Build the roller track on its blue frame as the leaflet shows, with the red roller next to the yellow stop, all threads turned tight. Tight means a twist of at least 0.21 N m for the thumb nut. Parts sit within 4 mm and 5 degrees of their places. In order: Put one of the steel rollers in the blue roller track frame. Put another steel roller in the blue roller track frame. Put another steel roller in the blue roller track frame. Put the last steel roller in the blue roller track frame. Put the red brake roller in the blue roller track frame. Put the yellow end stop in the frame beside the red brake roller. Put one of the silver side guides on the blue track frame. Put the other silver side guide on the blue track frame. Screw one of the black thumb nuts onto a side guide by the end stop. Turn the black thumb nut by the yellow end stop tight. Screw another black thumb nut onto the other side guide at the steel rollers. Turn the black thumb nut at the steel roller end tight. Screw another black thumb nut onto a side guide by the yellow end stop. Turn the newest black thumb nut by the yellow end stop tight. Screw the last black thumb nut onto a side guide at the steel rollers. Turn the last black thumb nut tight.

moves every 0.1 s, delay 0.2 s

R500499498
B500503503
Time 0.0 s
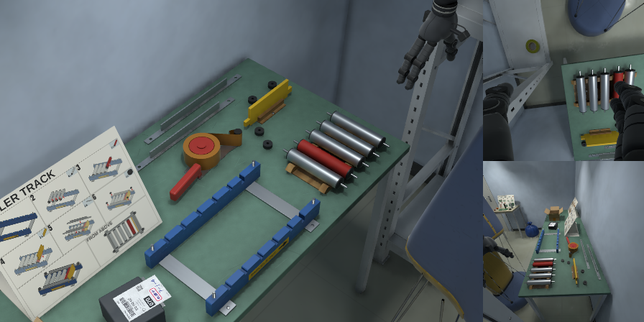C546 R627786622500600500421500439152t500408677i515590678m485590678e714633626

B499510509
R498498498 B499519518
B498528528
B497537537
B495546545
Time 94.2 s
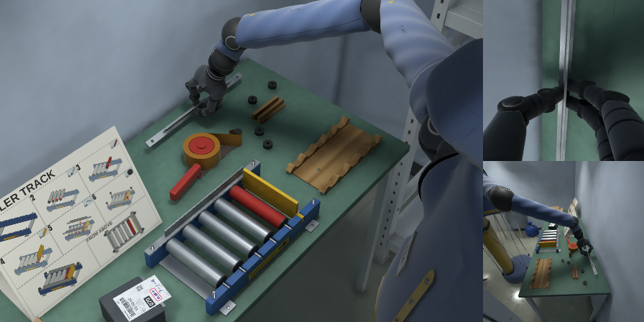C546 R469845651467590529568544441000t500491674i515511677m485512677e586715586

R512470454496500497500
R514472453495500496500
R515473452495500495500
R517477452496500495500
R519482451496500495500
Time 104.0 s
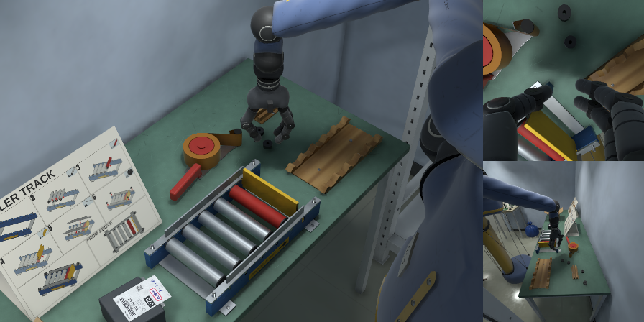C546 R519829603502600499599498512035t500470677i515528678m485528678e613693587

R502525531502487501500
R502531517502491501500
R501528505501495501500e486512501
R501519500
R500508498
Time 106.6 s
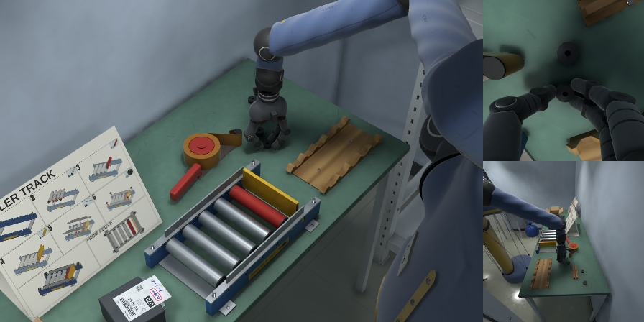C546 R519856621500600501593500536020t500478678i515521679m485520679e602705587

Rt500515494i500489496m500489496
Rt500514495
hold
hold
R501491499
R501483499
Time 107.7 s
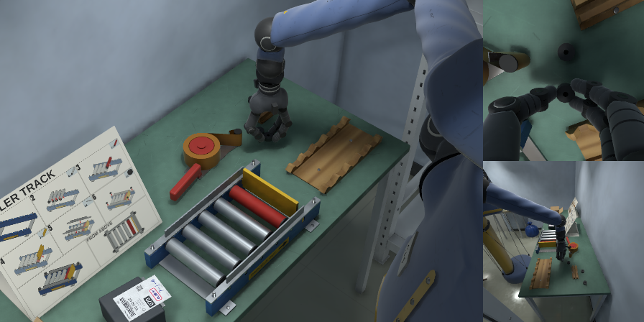C546 R520846621500600501593500536018t500479676i515520678m485520678e606700587

R520476457499487499500
R522488451499484499500
R523495450499484500500
R524498449498484500500
R524498448498484500500e517490496
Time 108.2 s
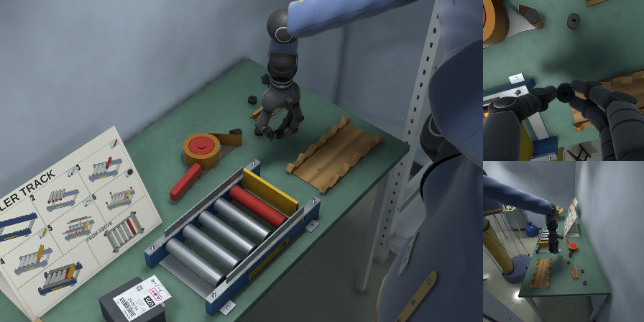C546 R528831603500600502586499551018t500479676i515520678m485520678e620688586

R523498447499483499500
R523498449499484500500
R523498449499484500500
R524499450499484500500
R522501453499486500500
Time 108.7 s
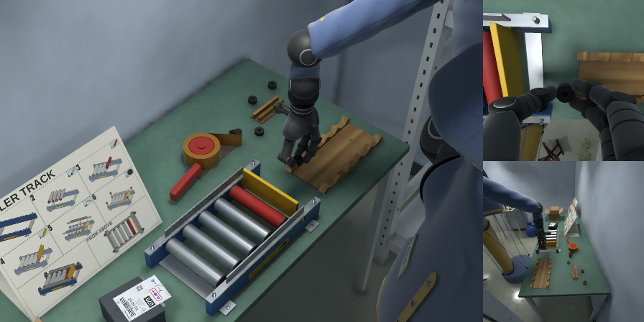C546 R539830576500600501567499574018t500479676i515520678m485520678e628681583

R520502458499489499500
R514503469499493500500
R509505480499497500500
R505503490
hold
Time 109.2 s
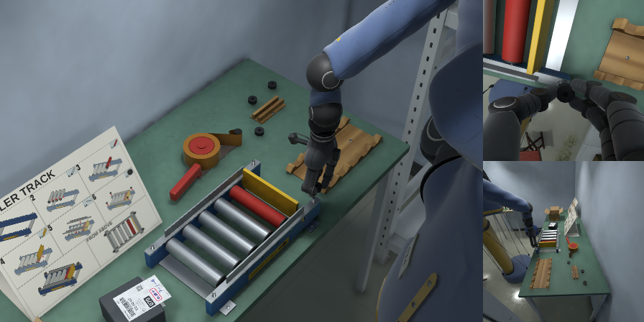C546 R550832554500600501549499587018t500479676i515520678m485520678e630678583

hold
hold
R496502501
R491505503
R493506502
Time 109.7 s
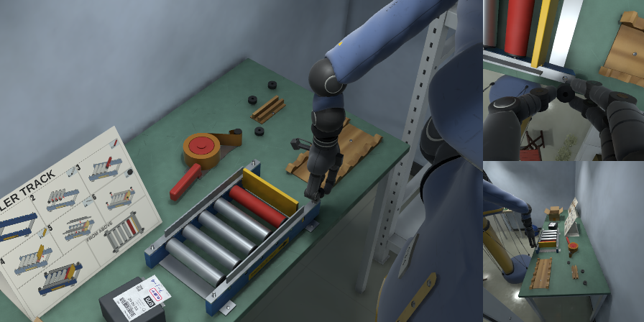C546 R551833552500600500548500588018t500479676i515520678m485520678e630679583

R497505500
R501502499
R501500499
R501501498
R501502498
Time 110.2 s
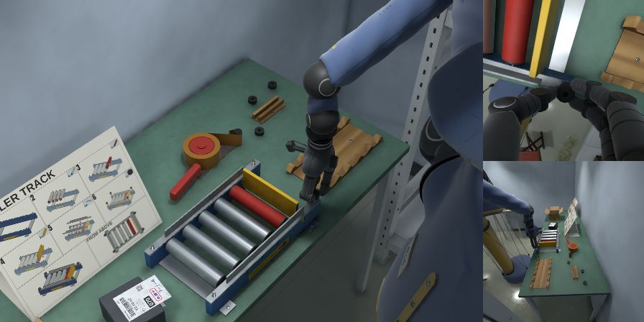C546 R548836553500600500548500588018t500479676i515520678m485520678e627682584

R501503499
R500503499
R500504499
R501504499
R501503498
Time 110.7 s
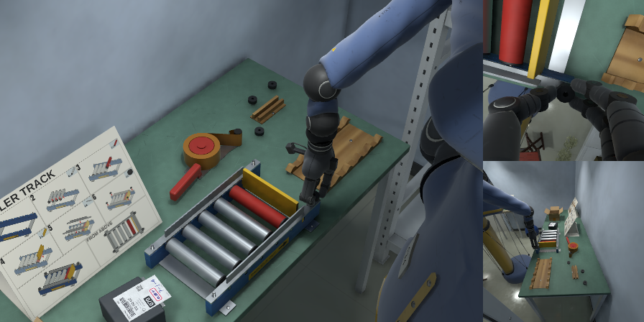C546 R548838553500600500548500588018t500479676i515520678m485520678e626683584

R501501498
hold
hold
R500499499500519500500
R500499499500539500500
R500499499500548500500
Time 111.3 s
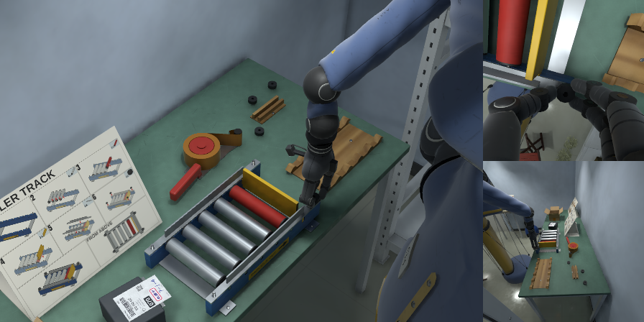C546 R548839553500600500551500586018t500479676i515520678m485520678e626683584

R500499499500549500500e503503500
R500499499500548500500
R500499500501550500500
R501499499501549500500
R501499499500548500500
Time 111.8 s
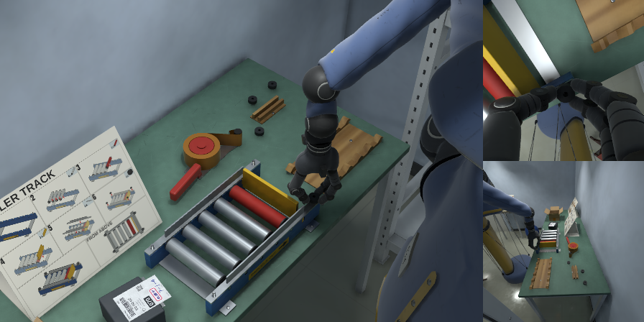C546 R548839553500600500599500517018t500479676i515520677m485520678e626684584

R501499500500548500500
R501499499500548500500
R501499499501548500500
R502499499501548500500
R502499499500548500500
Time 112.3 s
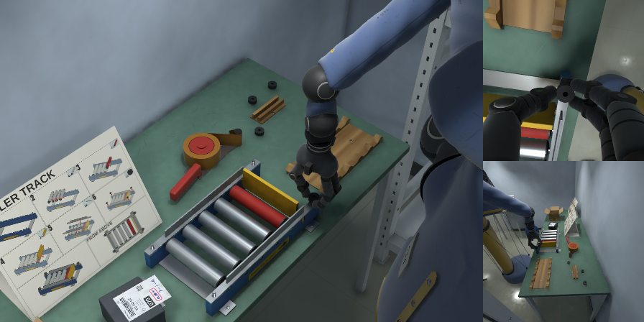C546 R548839554500600500575500434018t500479676i515520677m485519678e626684584

R502499499500548500500e505500499
R502498499500548500500
R502498498500548500500
R502499498501548500500
R502498498501548500500
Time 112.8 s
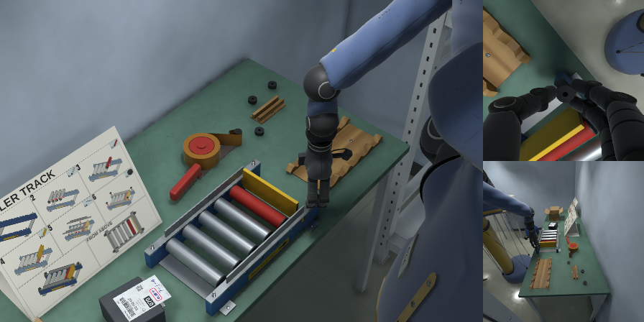C546 R548839554500600500497500400018t500479676i515520677m485519678e627684584

R501499498500548500500
R499501499501550499500
R500500499501550499500
R500499499501549499500e502503500
R500499499500548500500i500494498m500487496
